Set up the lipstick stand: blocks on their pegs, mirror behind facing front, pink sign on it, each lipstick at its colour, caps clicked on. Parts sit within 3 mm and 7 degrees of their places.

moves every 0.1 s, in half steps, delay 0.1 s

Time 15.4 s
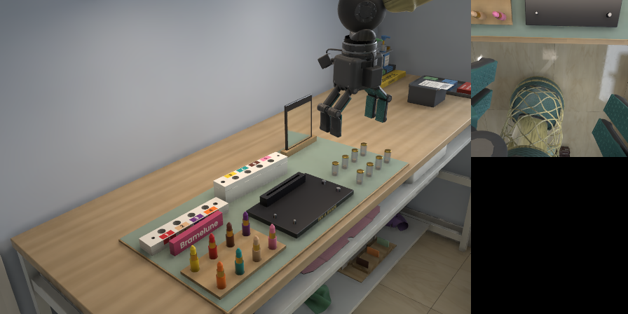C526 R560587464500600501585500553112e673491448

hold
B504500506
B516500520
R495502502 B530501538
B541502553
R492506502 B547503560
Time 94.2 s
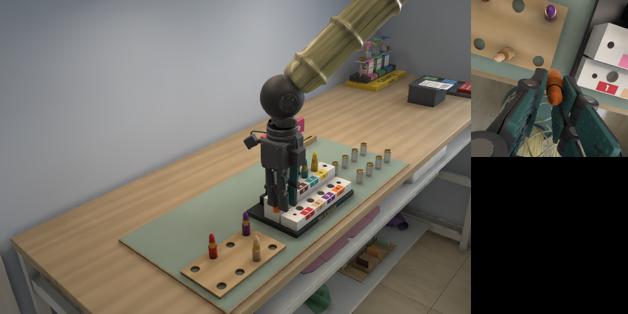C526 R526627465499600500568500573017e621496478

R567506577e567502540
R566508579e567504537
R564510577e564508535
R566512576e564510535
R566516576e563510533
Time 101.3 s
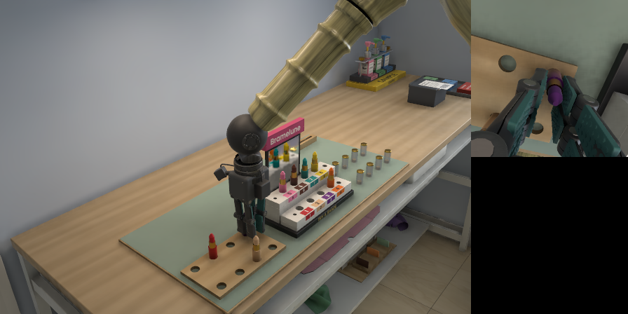C526 R505649469500600500568500573017e595512479

R501466499
R503442500
R509424503e545470500
R521416513e561466506
R538418524e572464509
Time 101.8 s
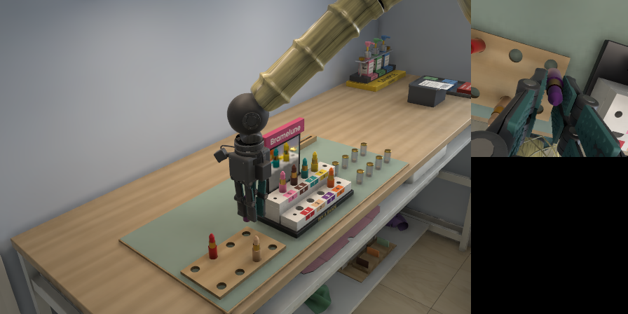C526 R508633470499600500568500573017e604505479

R554428533e581466515
R567442540e586472517
R578460546e588478522
R584476551e588484525
R585494553e581490526
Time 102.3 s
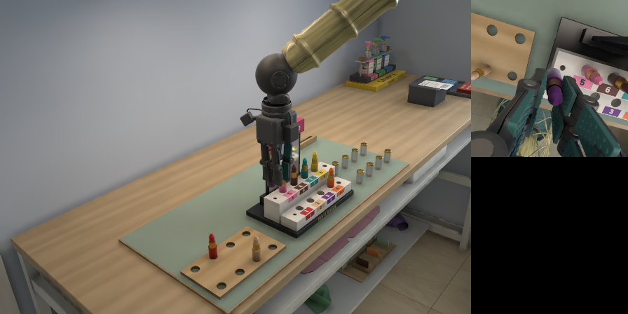C526 R526619481499600500568501573017e628498484

R585506550e578496526
R584518549e571500525
R583528550e565506525
R574538545e551508525
R560546536e534510522
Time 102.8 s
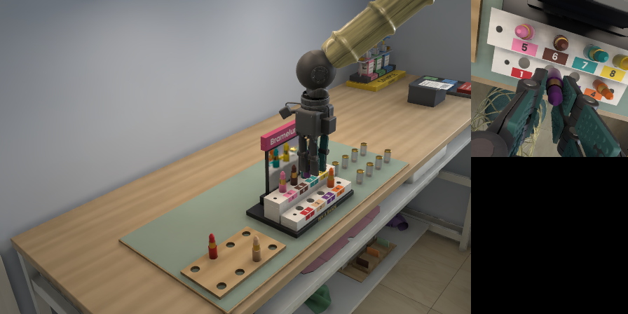C526 R548625495499600500568501573017e646499491

R540550525e511512517
R523548514e496512513
R510536504e487508507
R503524500e487504504
R501512499e492502503
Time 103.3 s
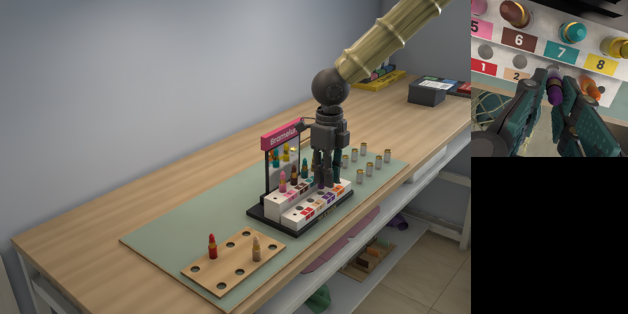C526 R554636498500600500568500573017e646501495

R499504499
hold
hold
hold
hold
R500514500
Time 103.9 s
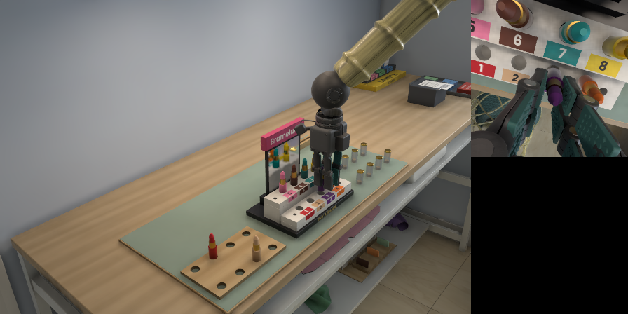C526 R554636498500600500568500573017e646501495

R500528500
R500530500503500500500
R499522499
R500512497
hold
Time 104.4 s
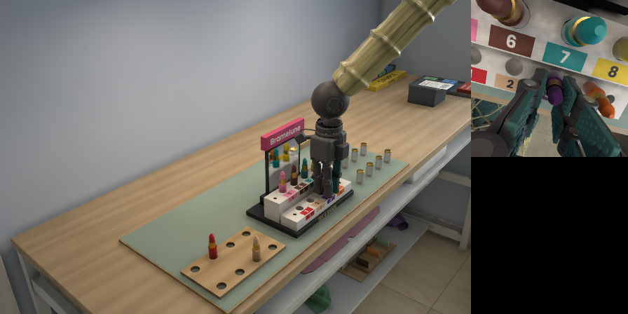C526 R554642498500600501568499573017e641502495

hold
R500500500499500499512
hold
hold
hold
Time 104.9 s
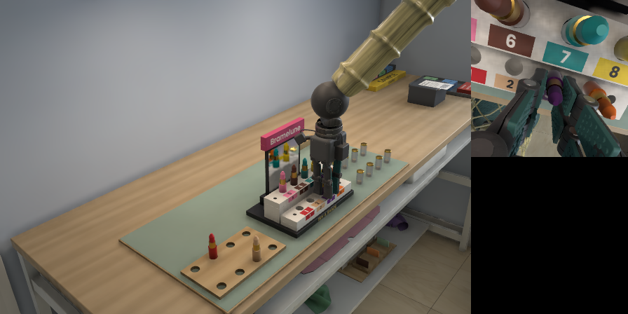C526 R554642498500600501568499573018e641502495

hold
hold
R500490500
R500474500e521496498
R499452499e534490494
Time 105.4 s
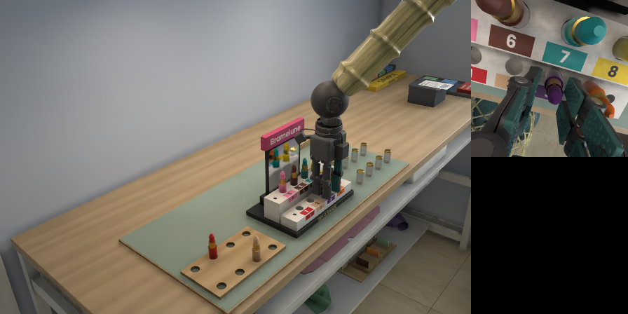C526 R554640498500600501568499573030e643502495

R499434499e542484488
R494430492e534480483
R484438479500500500500e517480480
R467452462e491482475
R451466441e466482469
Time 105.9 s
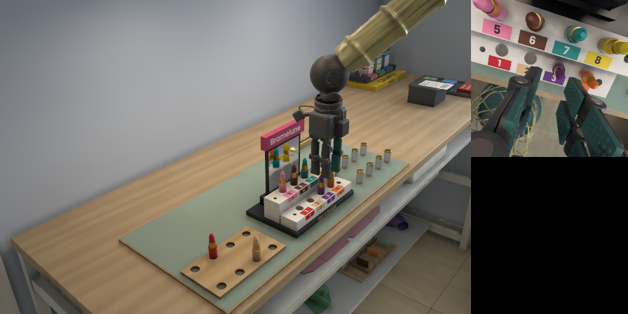C526 R551624494500600501568499573030e648497490

R437478424e442484465
R433492417e430488465
R431504416e425492463
R433510417e422496463
R431516416e420500464
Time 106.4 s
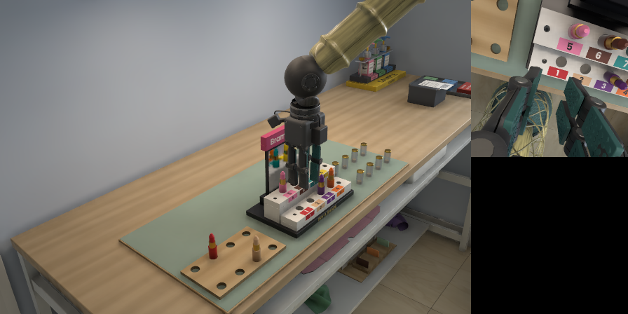C526 R533622473500600501568499573030e630494480

R431520416499500501500e419506463
R434526419e420510461
R438528423e425512463
R446528433
R456528445
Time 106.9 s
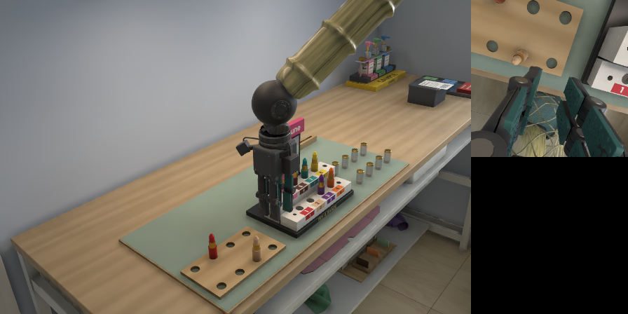C526 R516629452500600501568499573030e608497469

R470526462
R483522478
R491514489
R497506497499500501500
hold
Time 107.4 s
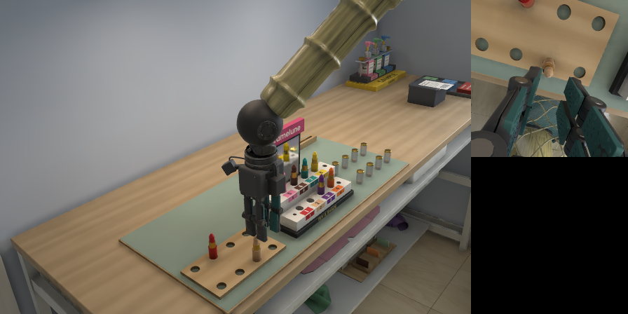C526 R511634446500600501568500573030e601499465

hold
hold
R499512496
R499526496
R496540496
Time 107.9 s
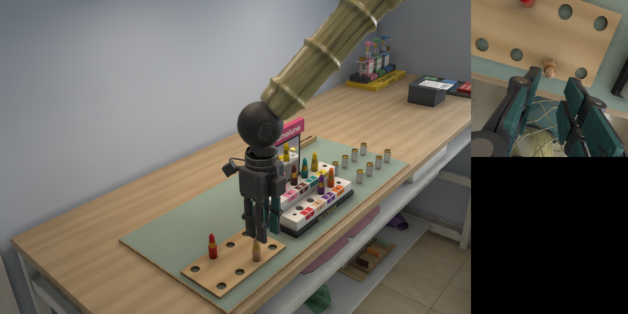C526 R511636446500600500568500573030e600500465

R496546496e469520503
R497548497
R499544499
R501534499
R500520500
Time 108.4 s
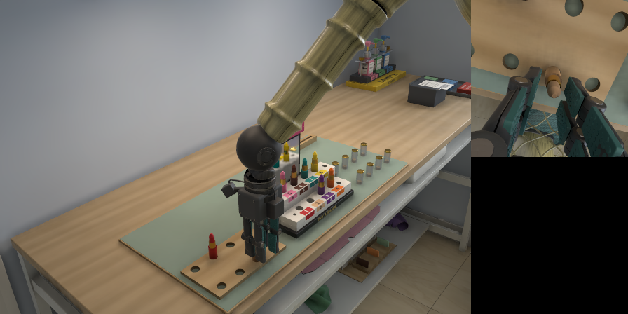C526 R511648445500600500568500573030e592504465

R500510500
hold
hold
hold
R500498500500500500470
hold
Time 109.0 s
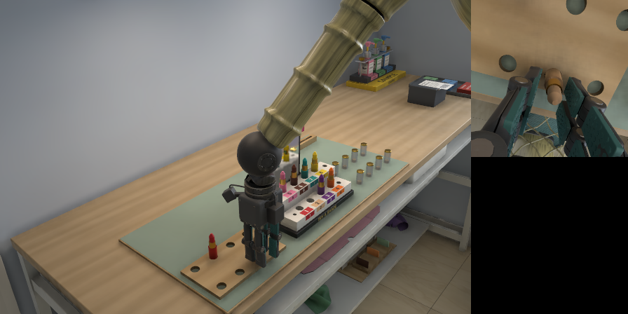C526 R511649445500600500568500573030e591505465

hold
hold
hold
hold
R500492500
R501476501
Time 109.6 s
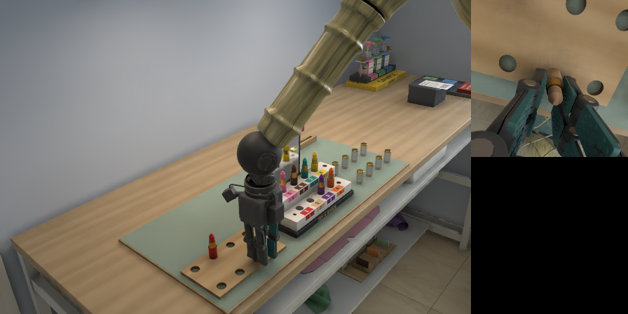C526 R511649445500600500568500573017e592504465

R509460508
R521452524e548480519
R537452545e563480533
R550458566e573480543
R560468576e578484546
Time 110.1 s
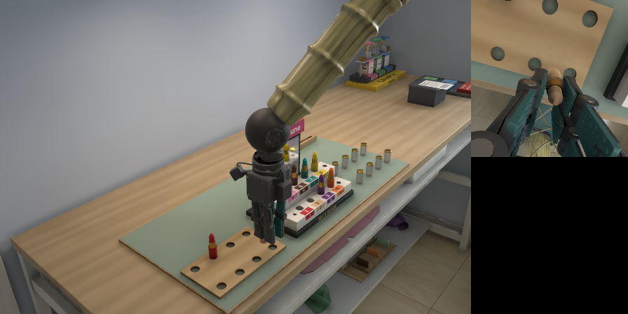C526 R518637454499600500568500573017e606499471

R563478579e577488544
R564484580e575492543
R564490583e574496542
R566496581e571500539
R562500577e565502536
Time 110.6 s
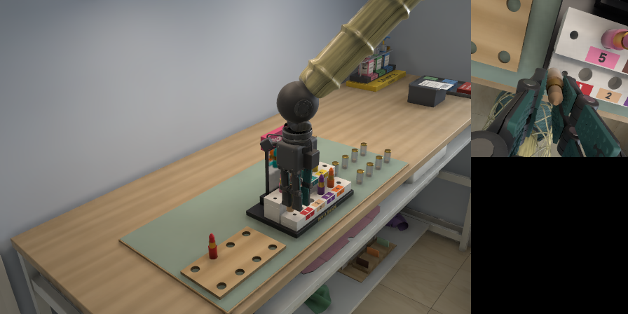C526 R535633476499600500568501573017e626498483

R554504567e553504532
R543508556e540506525
R530512541e526506517
R517514522e510506510
R509510511
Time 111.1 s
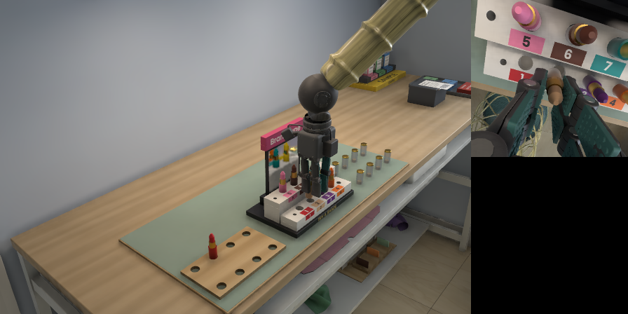C526 R546636489499600500568500573017e636499490

R503504503
hold
hold
hold
R499506499500500497500
R499512499
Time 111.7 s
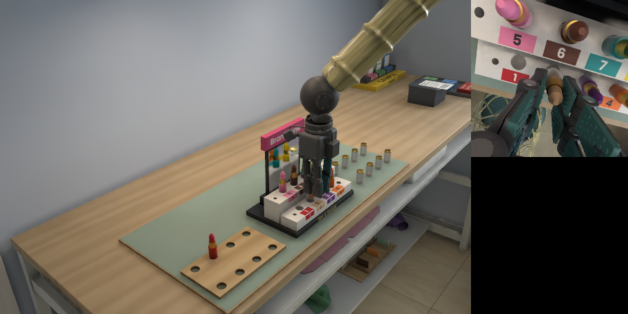C526 R546637490500600500568500573017e636500490

R497520500500500497500
R500524500
R500522500
R500516500
hold
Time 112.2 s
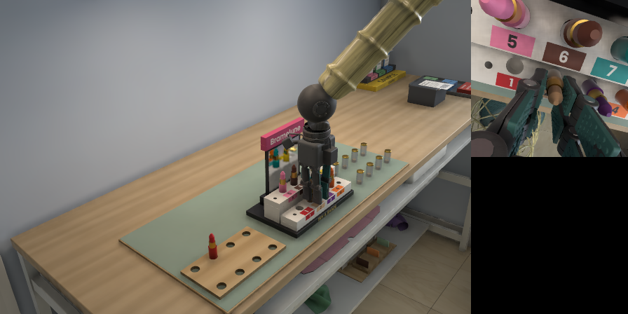C526 R546642490502600500568499573017e631501490

hold
hold
R499502499500500500512
hold
hold
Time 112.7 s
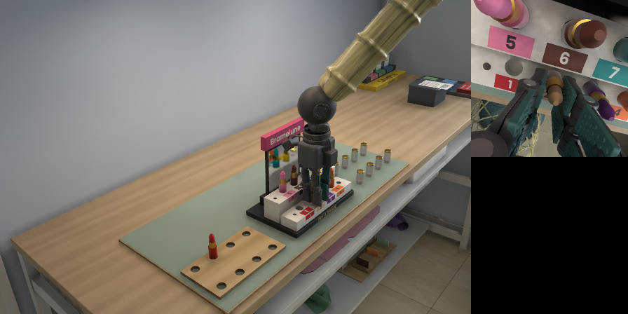C526 R546643490501600500568499573029e631501490

hold
R501490499
R501476499
R500456500e528488497
R499436499e540484494
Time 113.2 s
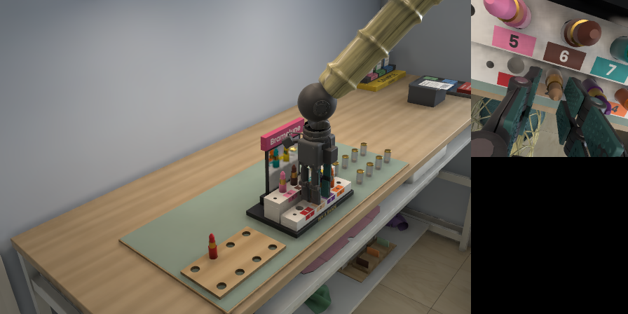C526 R546638490501600500568499573030e634500490

R491428494e537482488
R480430486e522484483
R463442475e496486479
R444454462e470490476
R430470451e447494474
